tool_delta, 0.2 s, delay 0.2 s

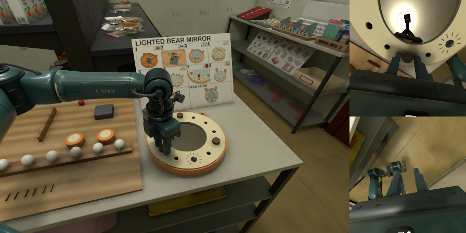R 386 291 95, 0 100 0, 93 0 -36, 30. L -37 395 341, 0 100 0, 63 0 -77, 34. Base. Head 17 39. Camera 448, 0 63 78, 100 0 0

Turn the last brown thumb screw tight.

R500500500 L500500501499500389500 B500500500 E500500
